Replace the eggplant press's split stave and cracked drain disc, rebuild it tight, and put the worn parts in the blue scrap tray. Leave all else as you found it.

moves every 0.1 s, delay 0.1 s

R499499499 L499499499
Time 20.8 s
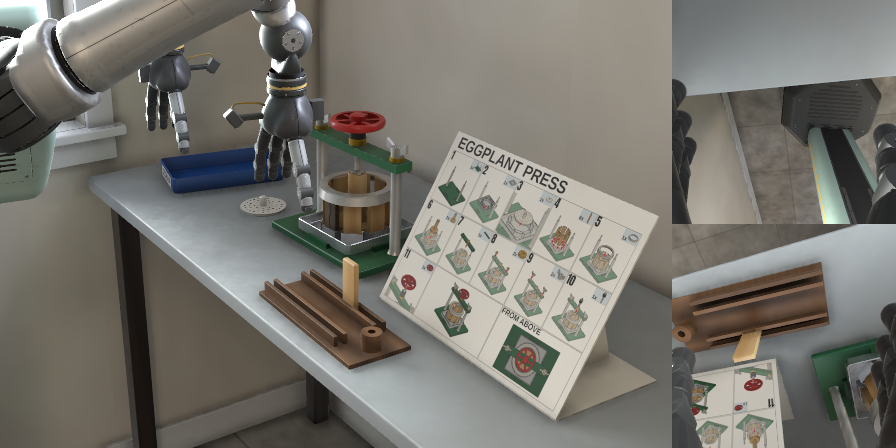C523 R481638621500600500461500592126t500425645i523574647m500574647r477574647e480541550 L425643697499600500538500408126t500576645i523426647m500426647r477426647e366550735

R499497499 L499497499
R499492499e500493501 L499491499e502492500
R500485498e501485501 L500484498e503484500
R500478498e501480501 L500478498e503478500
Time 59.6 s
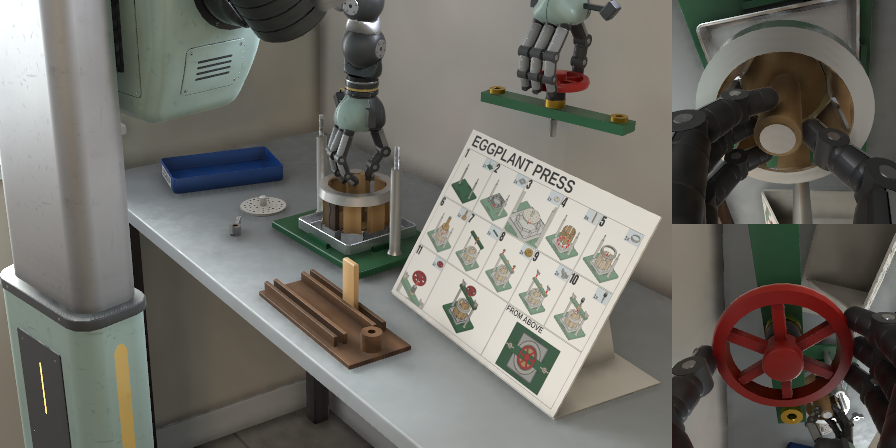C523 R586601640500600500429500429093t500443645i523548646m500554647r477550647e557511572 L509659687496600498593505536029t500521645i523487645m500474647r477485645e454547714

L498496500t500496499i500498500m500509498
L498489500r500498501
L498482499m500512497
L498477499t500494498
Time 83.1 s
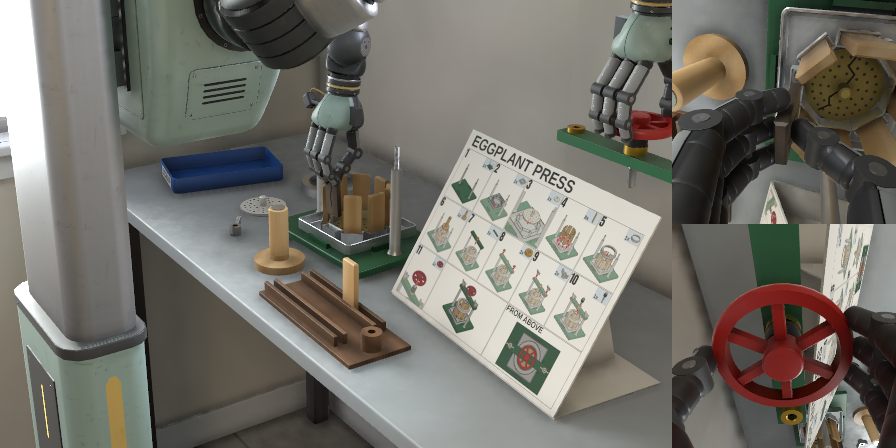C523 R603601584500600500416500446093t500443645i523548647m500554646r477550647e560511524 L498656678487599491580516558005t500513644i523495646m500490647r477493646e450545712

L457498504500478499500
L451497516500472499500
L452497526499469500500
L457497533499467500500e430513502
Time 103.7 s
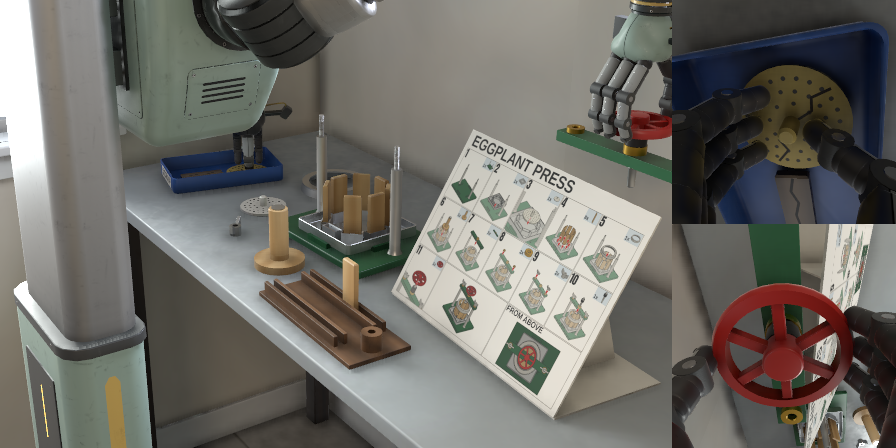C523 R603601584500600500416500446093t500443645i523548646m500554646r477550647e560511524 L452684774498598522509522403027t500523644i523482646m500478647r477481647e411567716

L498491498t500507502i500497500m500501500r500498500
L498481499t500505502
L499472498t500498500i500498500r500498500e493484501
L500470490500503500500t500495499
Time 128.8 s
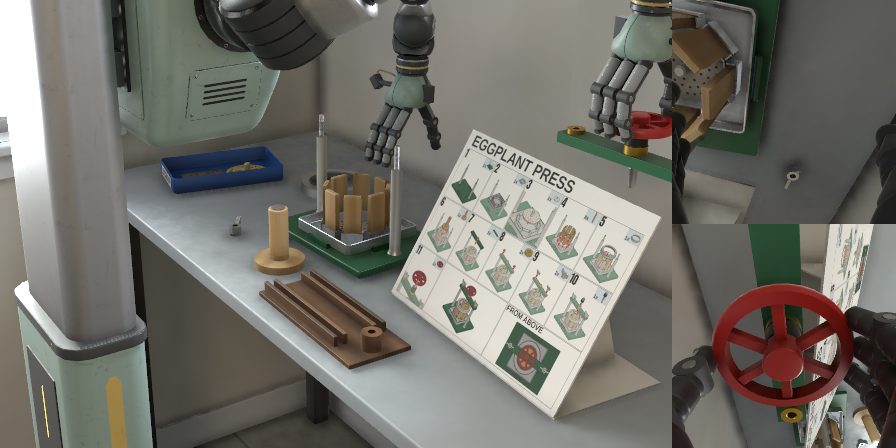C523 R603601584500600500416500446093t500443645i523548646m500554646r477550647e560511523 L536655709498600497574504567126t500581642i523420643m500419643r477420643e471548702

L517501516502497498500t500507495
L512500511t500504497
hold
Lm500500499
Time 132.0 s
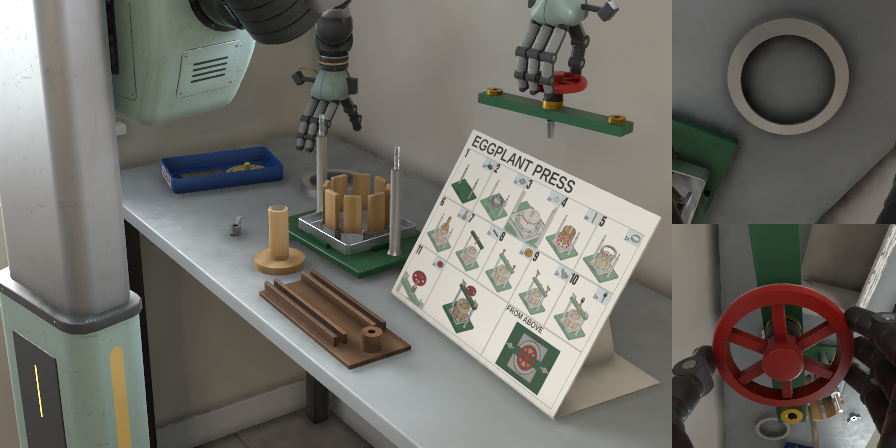C523 R585601639500600500430500429093t500443645i523548646m500554646r477550647e556511570 L498667754499600498556502583126t500589637i523413639m500413639r477413639e440557721

L498530498
L498520500
L498513499
L497505499
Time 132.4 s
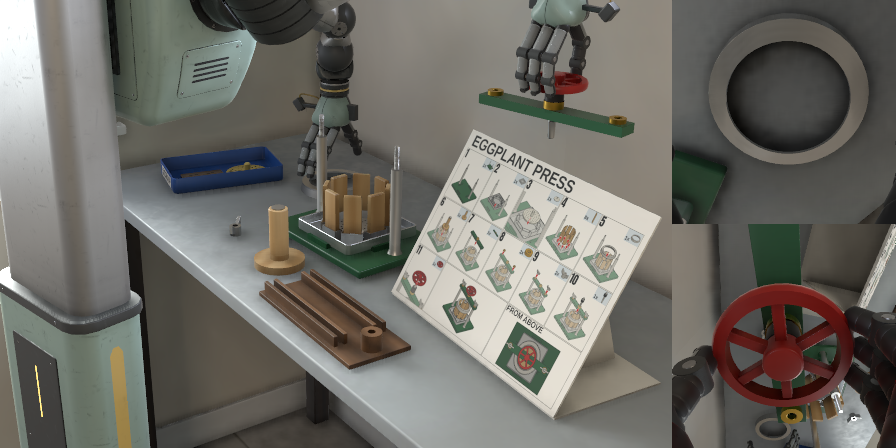C523 R585601638500600500430500429093t500443645i523548646m500554646r477550647e556511570 L499679754499600499556502583126t500589637i523413639m500413639r477413639e444568717

hold
hold
hold
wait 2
L496498499
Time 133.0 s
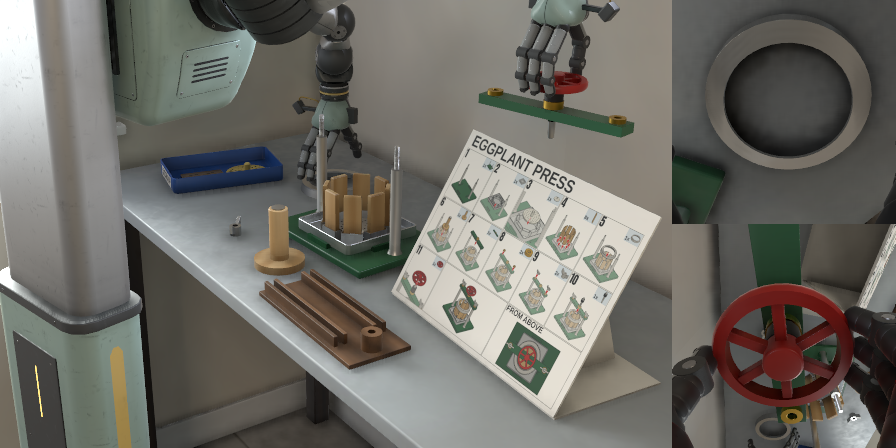C523 R585601638500600500430500429093t500443645i523548646m500554646r477550647e556511570 L499680753499600499556501583126t500589637i523413639m500413639r477413639e444568717

L495498500
hold
hold
hold
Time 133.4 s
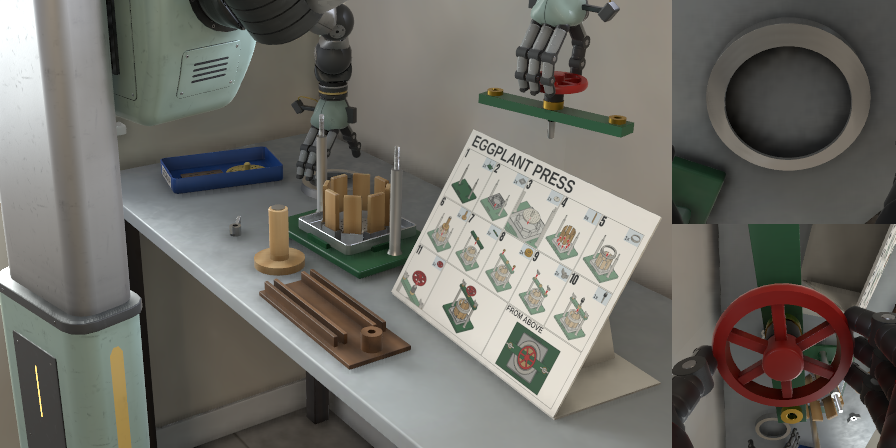C523 R585601638500600500430500429093t500443645i523548646m500554646r477550647e556511570 L498680754499600499556501583126t500589637i523413639m500413639r477413639e444568717

L497507500
L498515502
L499518500
L498515499t500498502i500503502m500501501r500502502
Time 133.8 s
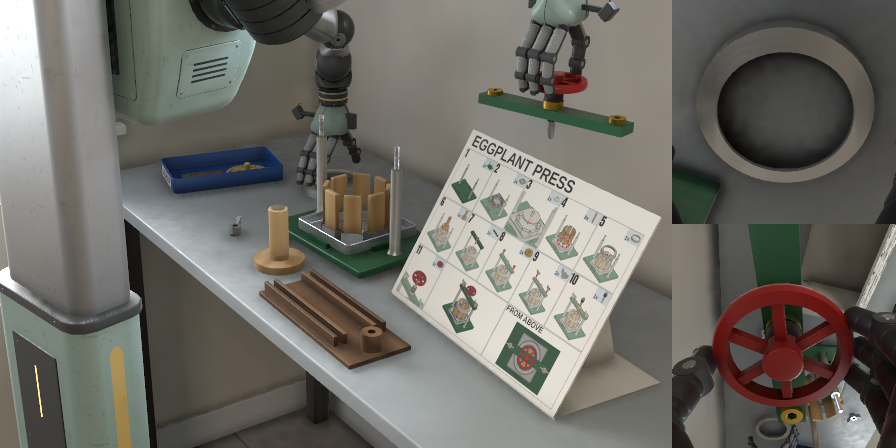C523 R585601638500600500430500429093t500443645i523548646m500554646r477550647e556511570 L498684755499600499556502583126t500589637i523413639m500413639r477413639e446571715

L497511499t500494504i500506504m500504503r500505504
L497506499t500491505i500509505m500508505r500509505
Lt500489506i500511506m500510506r500511506
L497499498t500488505i500511504m500511505r500511504
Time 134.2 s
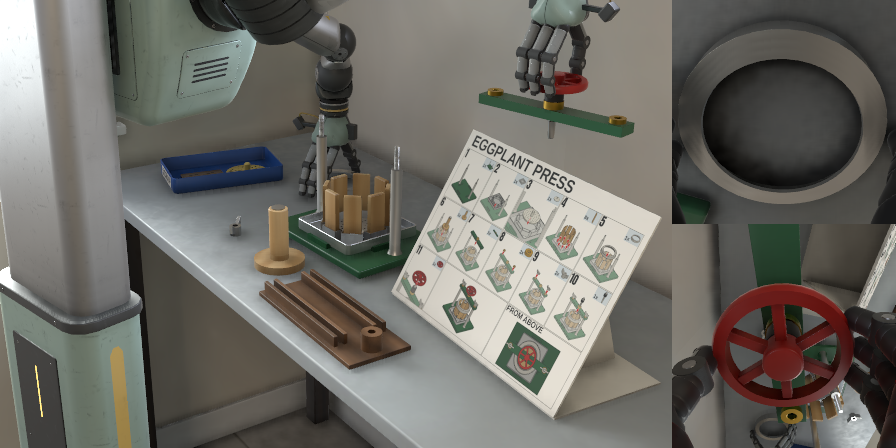C523 R585601638500600500430500429093t500443645i523548646m500554646r477550647e556511570 L498689755499600499556502583126t500583641i523420643m500419642r477420643e449577711

Li500510503m500511504r500511503
L496499498t500493502i500508501m500498499
Lt500502500i500504501m500499500r500504501
Lt500493503i500507502m500503501r500507502
R497495500 Lt500484506i500511504m500509504r500511504
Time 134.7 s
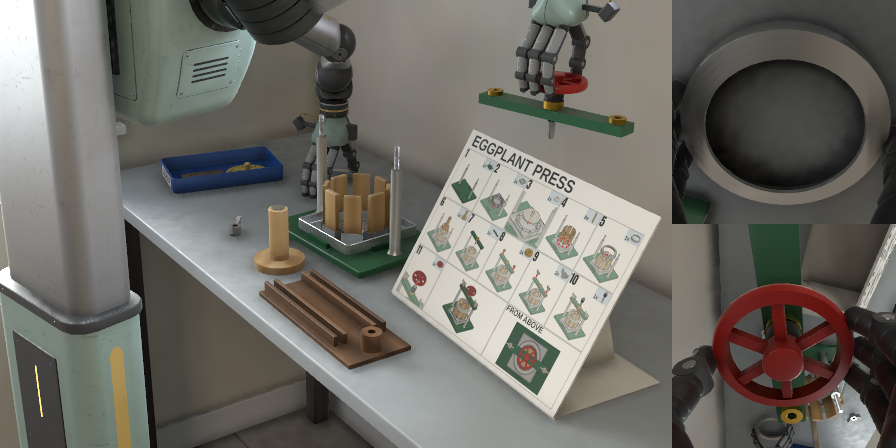C523 R585601638500600500430500429093t500443645i523548646m500554646r477550647e556511570 L498689755499600499556501583126t500579643i523429646m500423644r477428646e449577711

Lt500480507i500511504m500510504r500512504
Lt500476508i500516503m500513505r500516503
Li500516502r500516502
hold
Lm500511503
L496499499
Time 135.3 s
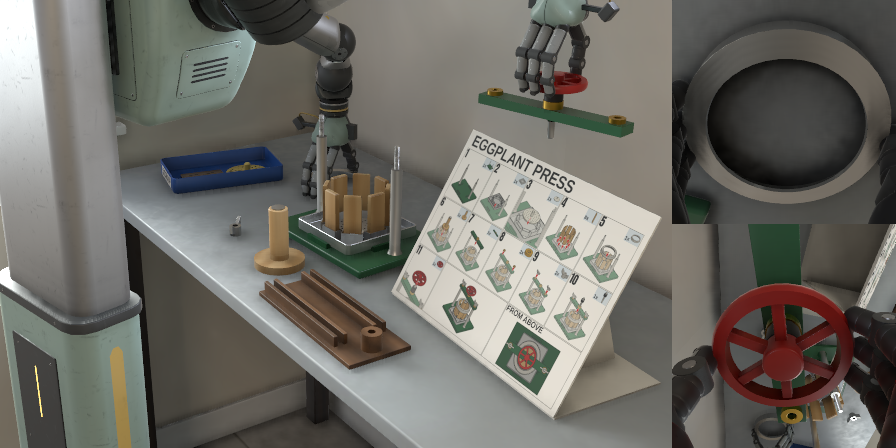C523 R585601638500600500430500429093t500443645i523548646m500554646r477550647e556511570 L498689755500600499556501583126t500577644i523431646m500427646r477430646e449577711

L496495499
L496490498
L496485498
L496482498
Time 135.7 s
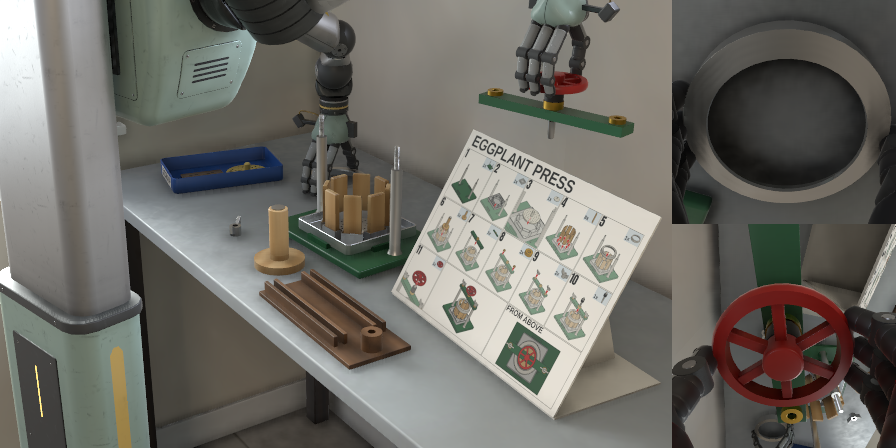C523 R585601639500600500430500429093t500443645i523548646m500554646r477550647e556511570 L498687755499600499556501583126t500577644i523431646m500427646r477431646e448575712

L497486498
hold
hold
hold
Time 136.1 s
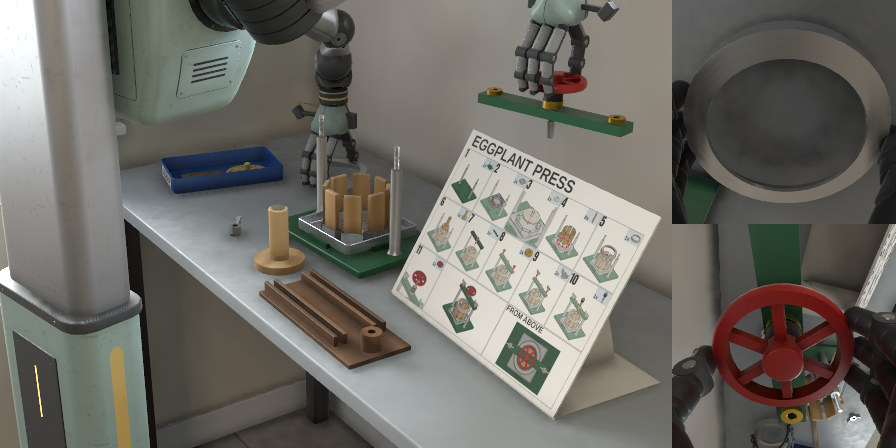C523 R585601638500600500430500429093t500443645i523548646m500554646r477550647e556511570 L498683755499600499556501583126t500577644i523431646m500427646r477431646e446571715

hold
hold
Lm500509503
L497490498500501500500
L497477498500503500500
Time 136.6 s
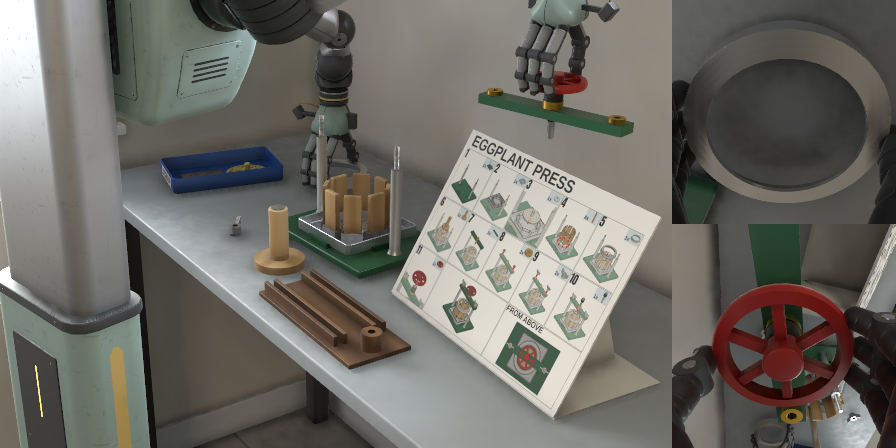C523 R585601639500600500430500429093t500443645i523548646m500554646r477550647e556511570 L498683755499600499556502583126t500577644i523431646m500427646r477431646e446570715

L500463498500506500500
L504453496500509500500
L513454494500510500500
L522465492500510500500
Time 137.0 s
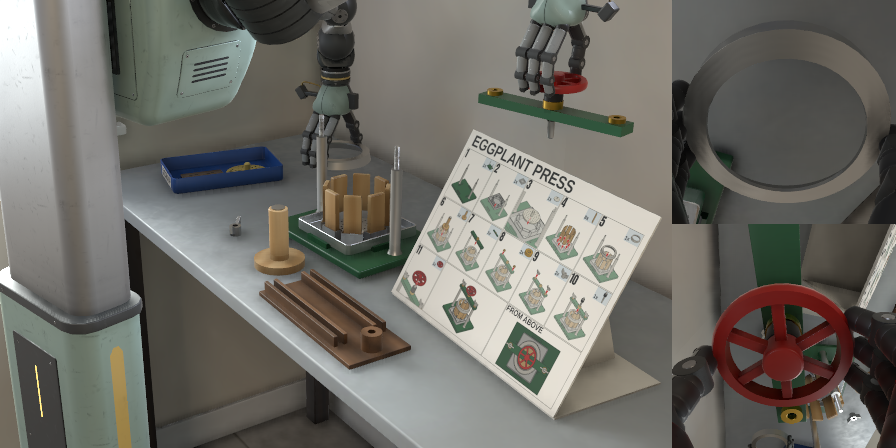C523 R585601639500600500430500429093t500443645i523548646m500554646r477550647e556511570 L500670754499600499563501578126t500577644i523431646m500427646r477431646e443561719

L528478485500510500500
L530487475500511500500
L527491463500513500500
L520490453500514500500
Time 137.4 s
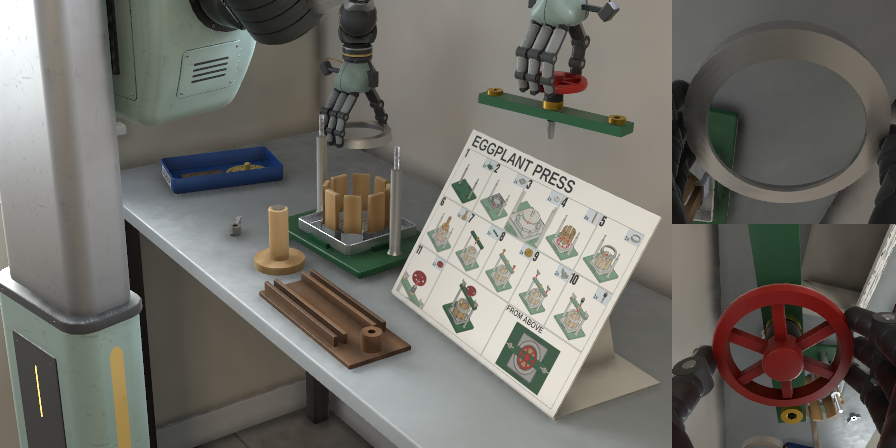C523 R585601639500600500429500429093t500443645i523548646m500554646r477550647e556511570 L512659748499600499575501567126t500577644i523431646m500427646r477431646e452555713

L513489448500514500500
L508489446500515500500
L506489446500515500500
L505490445500514500500
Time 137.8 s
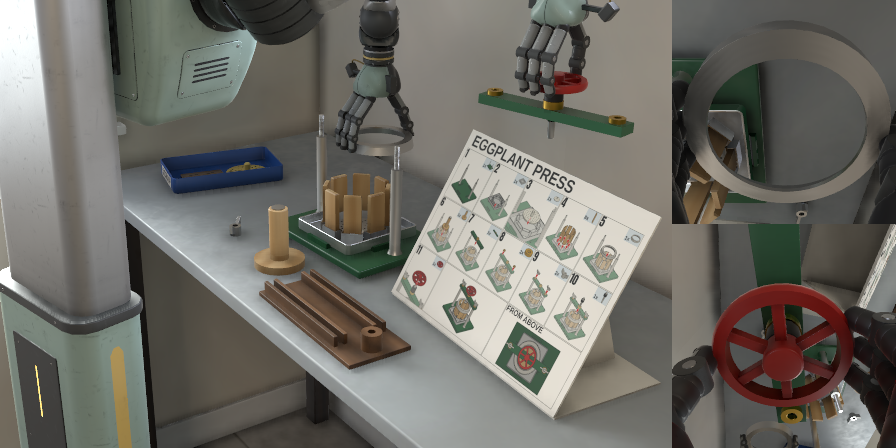C523 R585601638500600500430500429093t500443645i523548646m500554646r477550647e556511570 L520655727499600500587501549126t500577644i523431646m500427646r477431646e454549711

L502490445500514500500t500477507i500516503m500508503r500516503
L498490445500514500500
L490490449500513500500
L478492456499511500500
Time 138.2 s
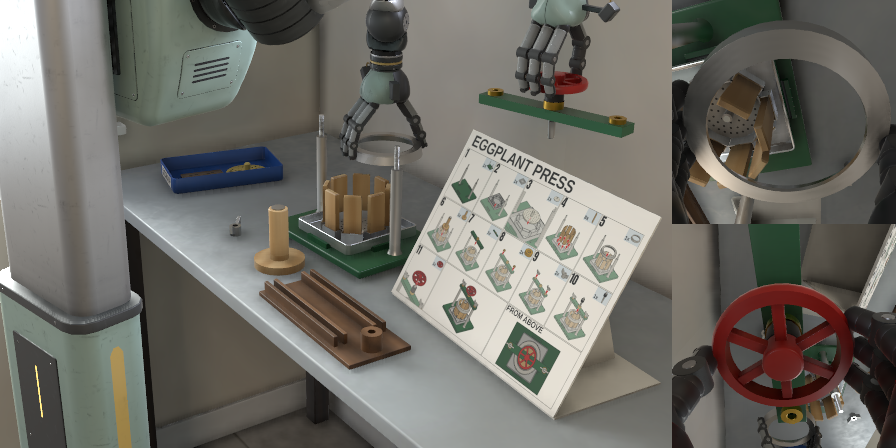C523 R585601638500600500429500429093t500443645i523548646m500554646r477550647e556511570 L522651700499600501596501527126t500577644i523431646m500427646r477431646e456543709

L472498468499509500500
L470507478499508500500
L476514486499506500500
L486517493500504500500
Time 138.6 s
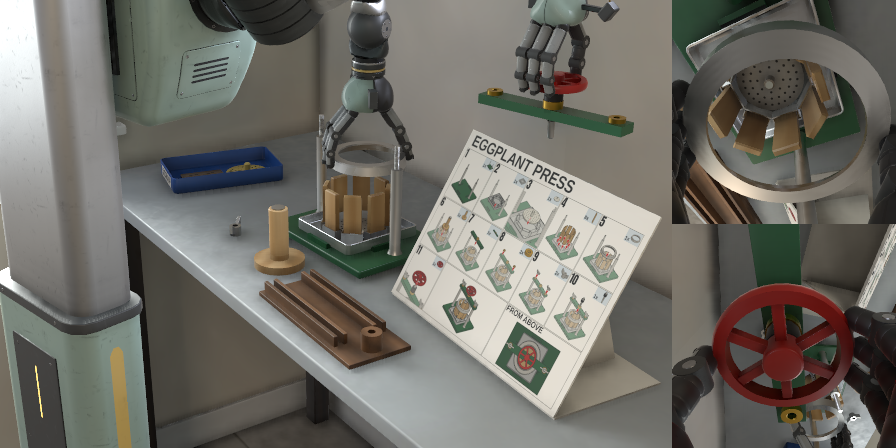C523 R585601638500600500430500429093t500443645i523548646m500554646r477550647e556511570 L510653687499600500599501513126t500577644i523431646m500427646r477431646e451543713

L494513497
L498505499500501500500
hold
hold
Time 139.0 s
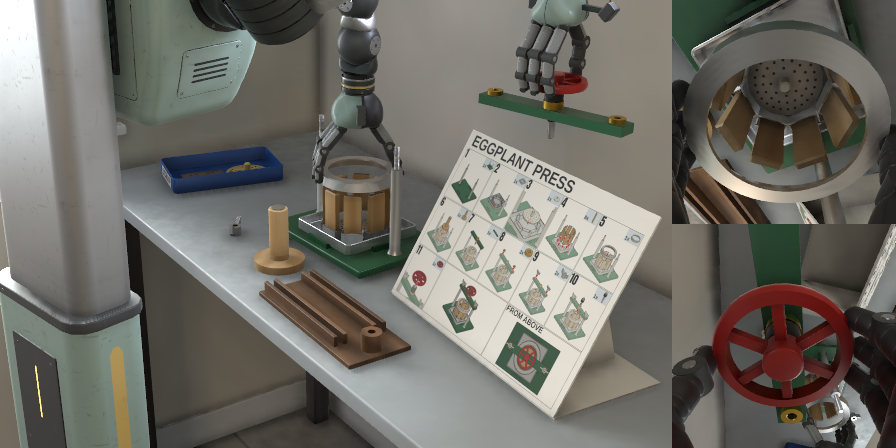C523 R585601639500600500430500429093t500443645i523548646m500554646r477550647e556511570 L509657686499600500599501510126t500577644i523431646m500427646r477431646e452545713

hold
Lm500507502r500517503
hold
L499499500
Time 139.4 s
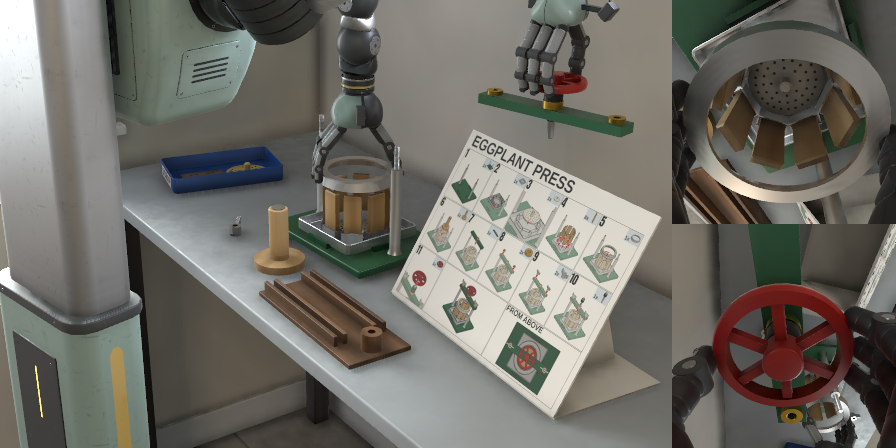C523 R585601638500600500430500429093t500443645i523548646m500554646r477550647e556511570 L509657686499600500599501510126t500577644i523431646m500427646r477431646e452545713

L499499500
hold
hold
L497503500499500499500
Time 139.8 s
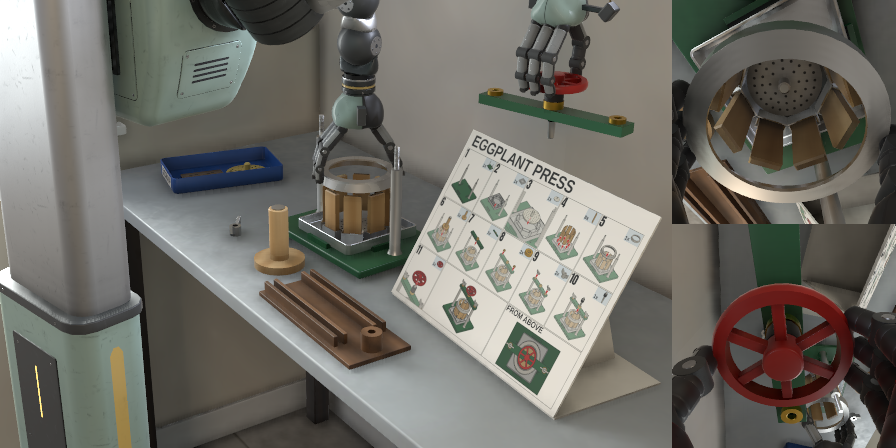C523 R585601638500600500430500429093t500443645i523548646m500554646r477550647e556511570 L509658686498600500599501510126t500577644i523431646m500427646r477431646e452546713

L497507500
L497508500499500499500
L498507499
L498506500
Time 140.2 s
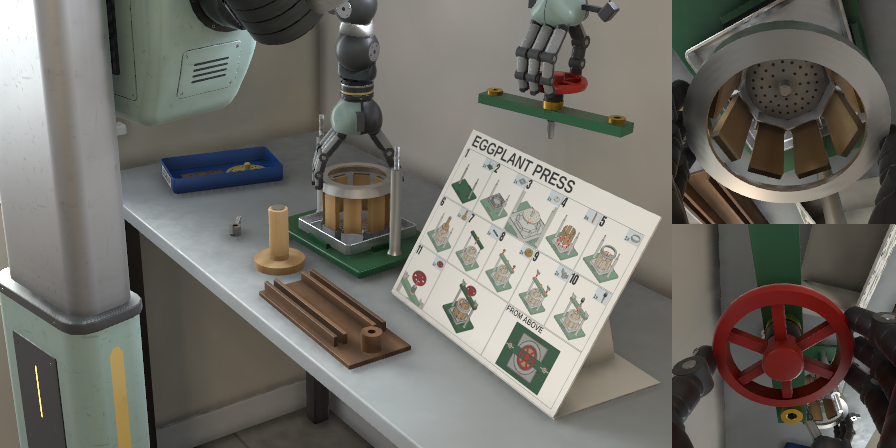C523 R585601639500600500430500429093t500443645i523548646m500554646r477550647e556511570 L509661686500600499599501510126t500577644i523431646m500427646r477431646e451548713

L499506500
L499506500
L498505499
hold
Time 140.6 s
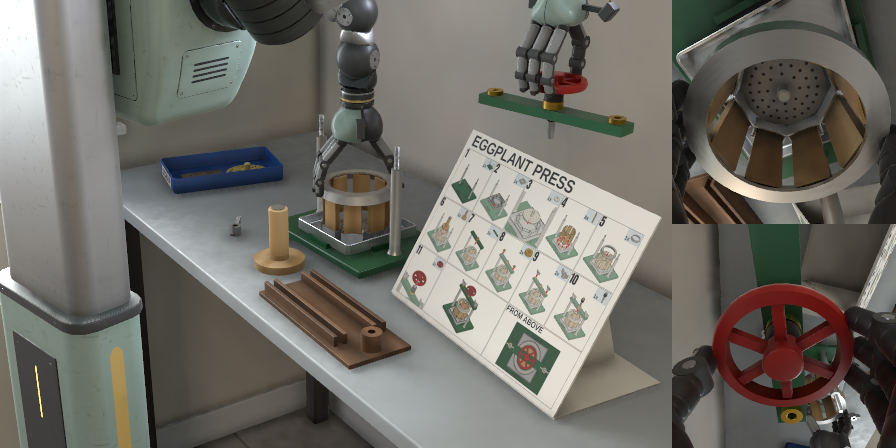C523 R585601638500600500430500429093t500443645i523548646m500554646r477550647e556511570 L509664686500600499599501510126t500577644i523431646m500427646r477431646e452550713

L497500500
Li500517503m500506502
hold
L498501500t500483506i500513503m500504502r500513503
L498501500500501500500t500494502i500504501m500501500r500504501
L497500500t500501500i500499500m500500501r500499500
Lm500499500
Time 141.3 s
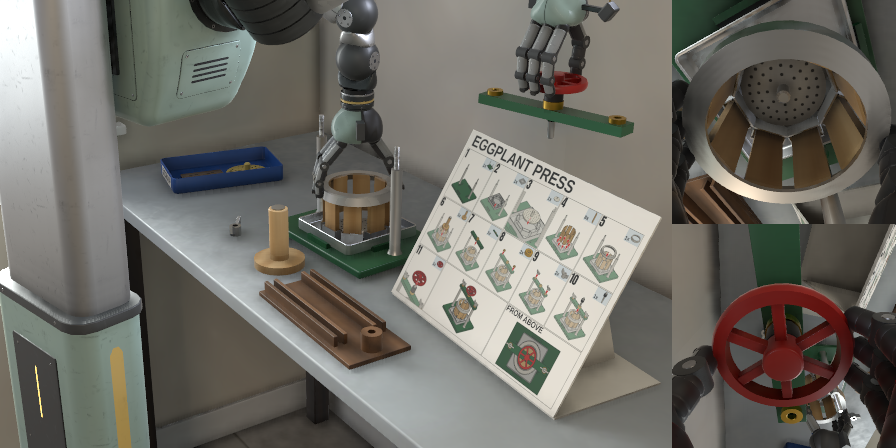C523 R585601638500600500430500429093t500443645i523548646m500554646r477550647e556511570 L509665686500600499600501510126t500578644i523430645m500426646r477430645e452550713

Li500499500
Lt500499500m500499500r500499501
Lt500502498i500497500m500497498r500497500
Lt500505496i500493499m500495497r500493499
L498499499t500509494i500489496m500492495r500489496
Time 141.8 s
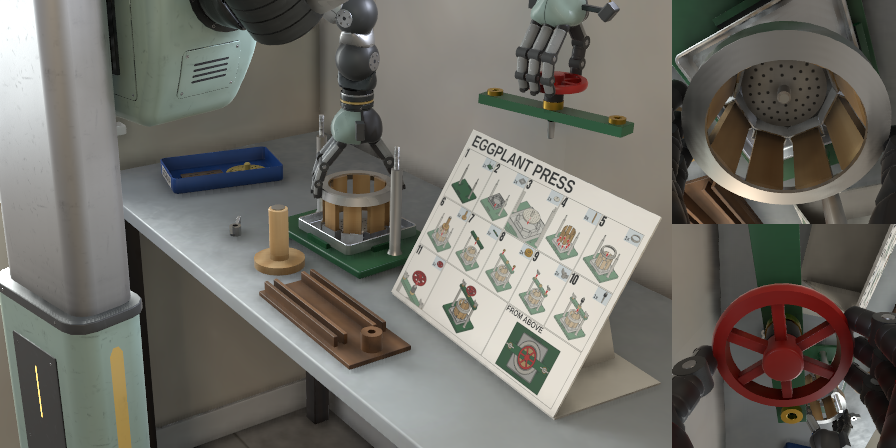C523 R585601638500600500430500429093t500443645i523548646m500554646r477550647e556511570 L509665686500600499600501509126t500581642i523427645m500423645r477426645e452551713

Lt500507495i500491495r500491495
Lt500503498i500494497
Lt500500501r500498498
hold
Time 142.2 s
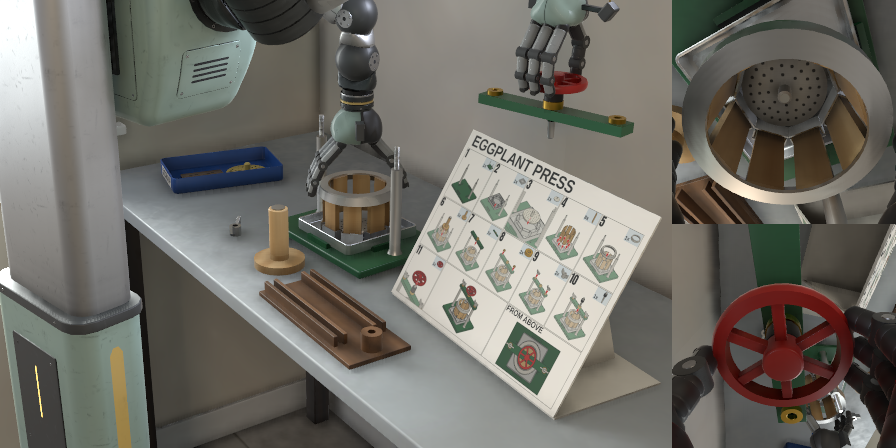C523 R585601638500600500430500429093t500443645i523548646m500554646r477550647e556511570 L509665686499600499600501509126t500587638i523417641m500416641r477417641e452551713

L498497500t500498501
L498493500
L498489500t500492505i500504502m500503502r500501501
L498486500t500490506i500508504m500507504r500504503
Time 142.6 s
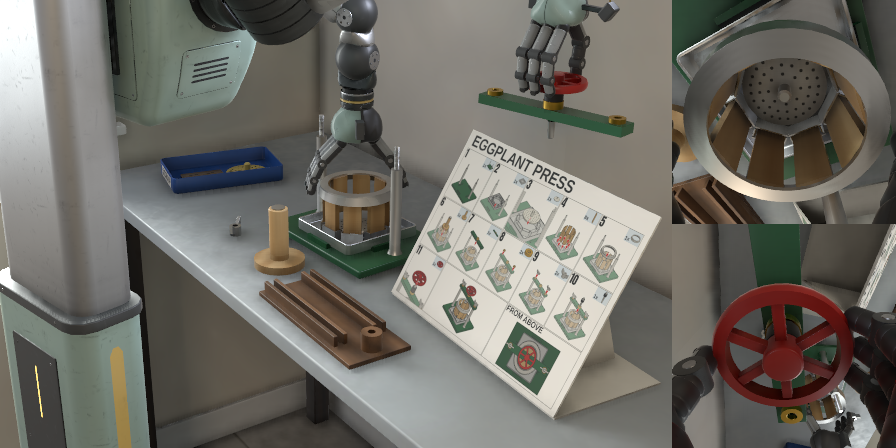C523 R585601638500600500430500429093t500443645i523548646m500554646r477550647e556511570 L509663686500600499600501509126t500585639i523416641m500416641r477416640e452549713

L497483499500501500500t500488505i500510505m500510505r500508505
L493479496500502500500t500488503i500511504m500511504r500510505e498483500
L486478490500504500500i500510503m500511503r500512504e495482502
L477481484500506501500t500498500i500509501m500509501r500511502
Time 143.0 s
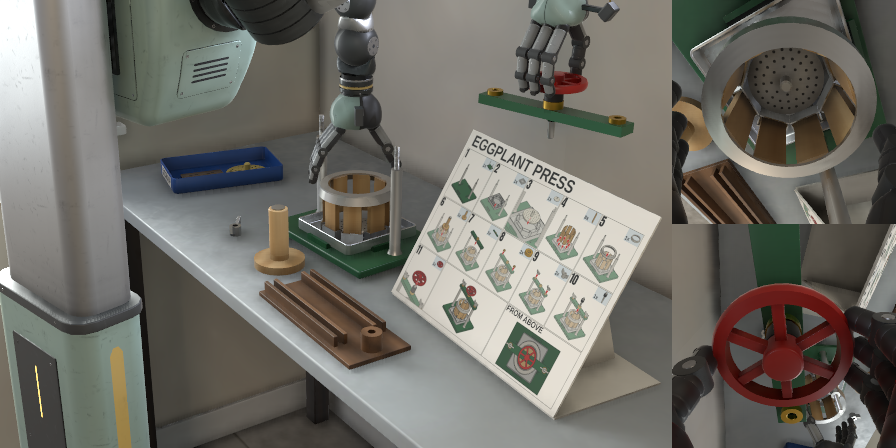C523 R585601639500600500430500429093t500443645i523548646m500554646r477550647e556511570 L507656685499600499600501507126t500572645i523427646m500427646r477425645e449542714

L470486478500508501500t500501500i500509501m500509501r500509501
L465491475501509501500t500501500i500510500m500510500r500509500
L464494473501510501500t500496500i500511500m500510500r500509500
L464496473500510502500t500492500i500511500m500511500r500510500
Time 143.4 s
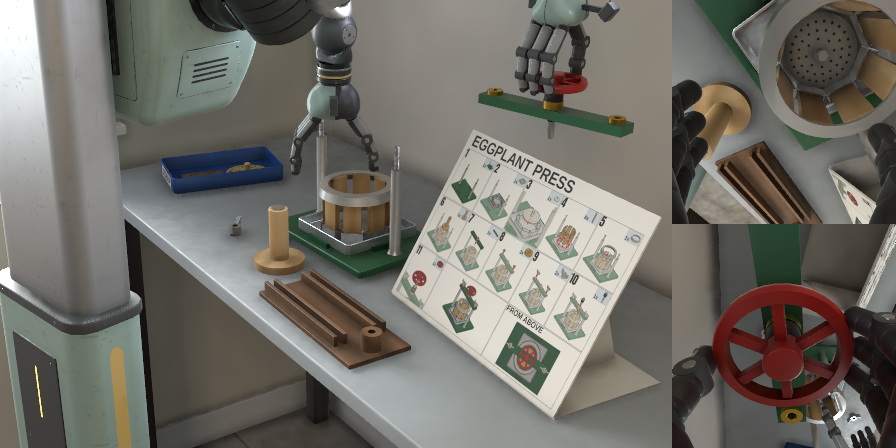C523 R585601638500600500430500429093t500443645i523548646m500554646r477550647e556511570 L494650675498600500600502495114t500571645i523440647m500439647r477438647e446539716

L464499474500509502500t500490500i500511500m500511500r500511500
L465503475501509501500t500489500i500511500m500511500r500511500
L468508477500508501500t500490500i500511500m500511500r500511500e507504495
L476513483500506501500t500490500i500511500m500511500r500511500e507507497
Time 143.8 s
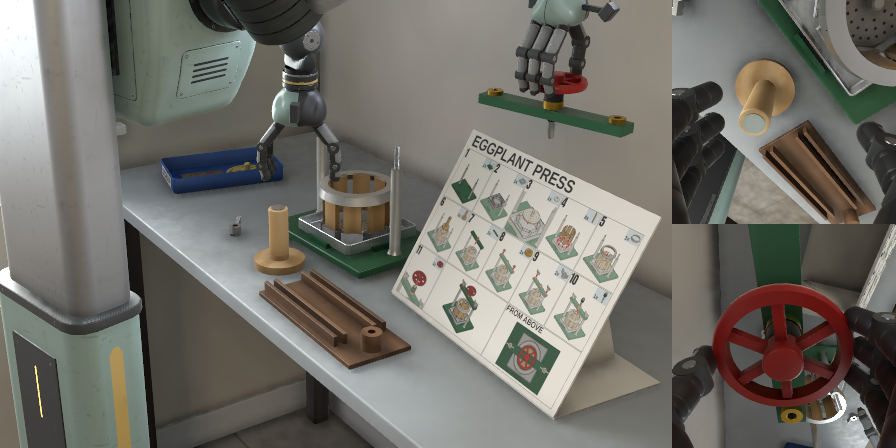C523 R585601638500600500430500429093t500443645i523548646m500554646r477550647e556511570 L480651664497600501598503481090t500560646i523453647m500453647r477451647e448539715

L486515490500504500500t500490500i500511500m500512500r500511500
L493514496t500489500i500505500m500505500r500510500
L496510499500501500500t500489500i500505500m500505500r500505500
L498504500t500489500r500504500
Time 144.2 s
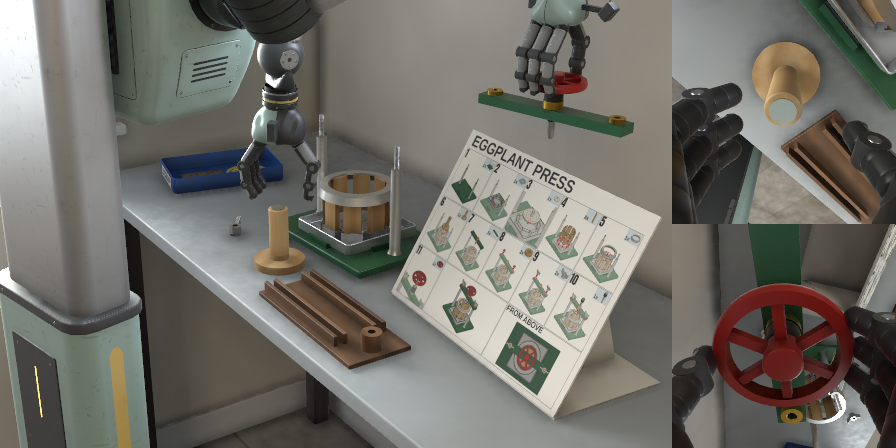C523 R585601638500600500430500429093t500443645i523548646m500554646r477550647e556511570 L475657660496600501597504476068t500549646i523463647m500463647r477463647e450544714

Lt500490500
Lt500499500m500501500r500501500
Lt500496499i500504499m500504499r500504499
Lt500498499i500500499m500501500r500501500
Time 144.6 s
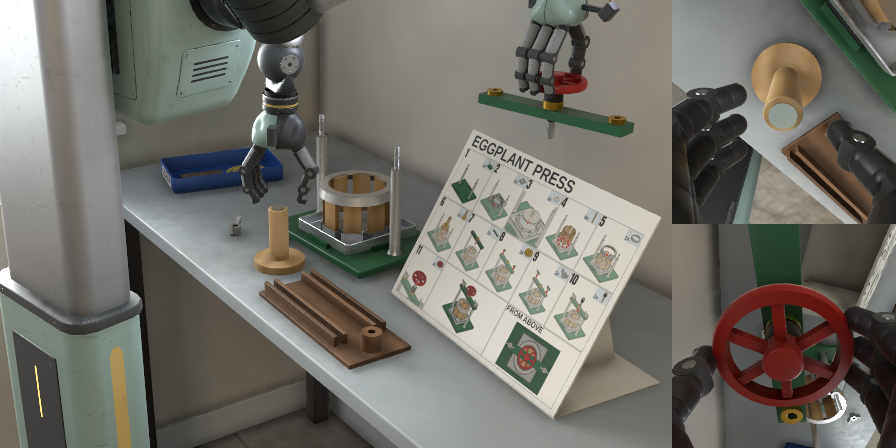C523 R585601638500600500430500429093t500443645i523548646m500554646r477550647e556511570 L475658660496600501597504476057t500541646i523466647m500466647r477465647e450544714

Lt500495499i500499500
Lt500494499i500501500m500502500r500502500
Lt500489498i500505499m500505499r500506499
Lt500500501i500499500m500499500r500499500
Lt500502500
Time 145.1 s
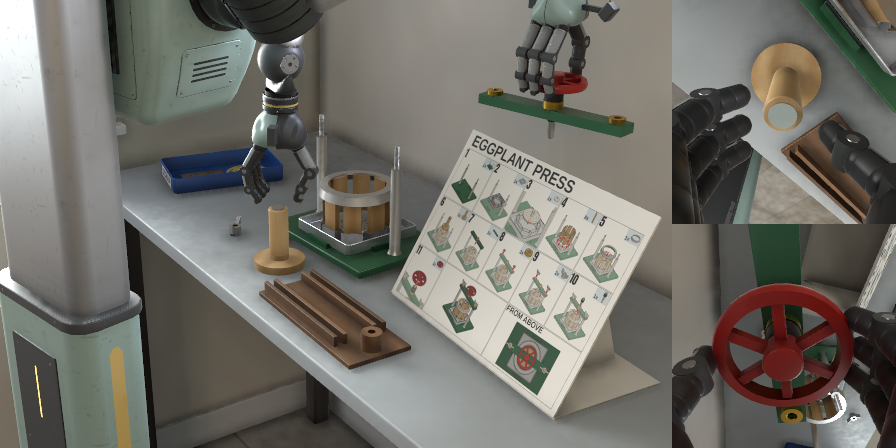C523 R585601638500600500430500429093t500443645i523548646m500554646r477550647e556511570 L475658661496600501597504476045t500532644i523469646m500470646r477470646e450544714

Lt500503501
hold
L497504499
L497512499
L497516499
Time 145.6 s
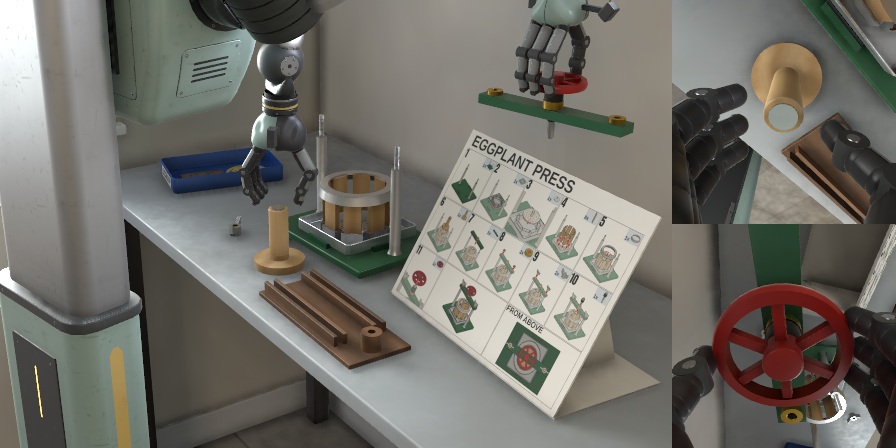C523 R585601638500600500430500429093t500443645i523548646m500554646r477550647e556511570 L475660660496600501597504476051t500535645i523466646m500467647r477466647e450546714

L498514500r500501500
L498510500t500496500i500504500m500504500r500504500
L498507500t500493500i500507500m500507500r500507500
L498505499t500490500i500510500m500510500r500510500
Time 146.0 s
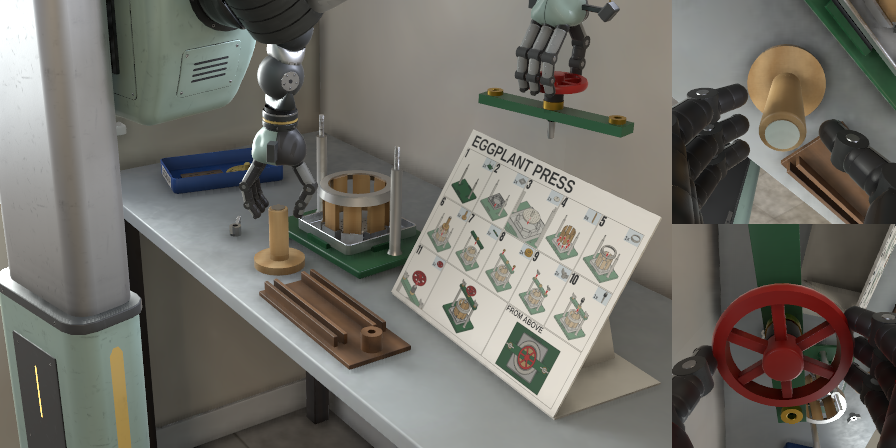C523 R585601638500600500430500429093t500443645i523548646m500554646r477550647e556511570 L475665660496600501597504476045t500533645i523469646m500470647r477470647e451550714

Lt500488500i500511500m500511500r500511500
L498499500t500497500i500501500m500501500r500501500
Lt500493498i500502499m500503499r500503499
Lt500488496i500504499m500506498r500505498
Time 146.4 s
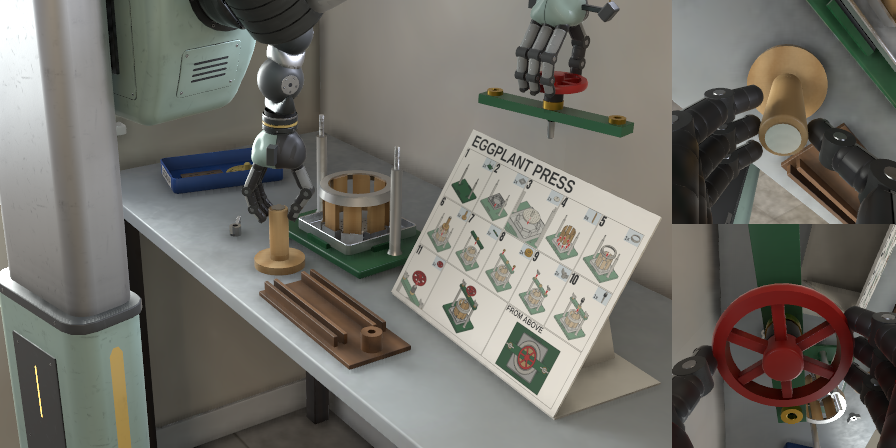C523 R585601638500600500430500429093t500443645i523548646m500554646r477550647e556511570 L475666660496600501597504476032t500525645i523476646m500475647r477477647e451551714

Lt500485495i500507499m500508498r500507498
Lt500488496i500506499m500509498
Lt500488496i500506499m500514497r500506499
Lm500515496
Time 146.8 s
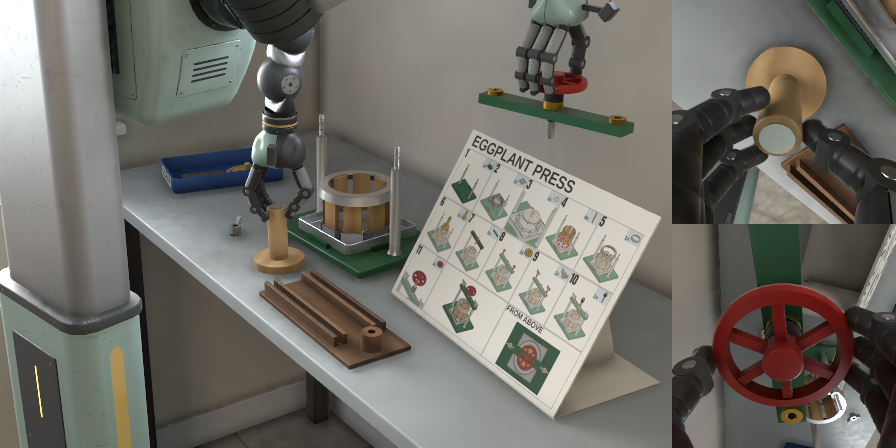C523 R585601638500600500430500429093t500443645i523548646m500554646r477550647e556511570 L475666660496600501597504476029t500520644i523483645m500474647r477484645e451551714

Li500503499m500516496
Lt500489496i500502499r500502500
L498497500m500517496
L498492500i500501500
L498487499
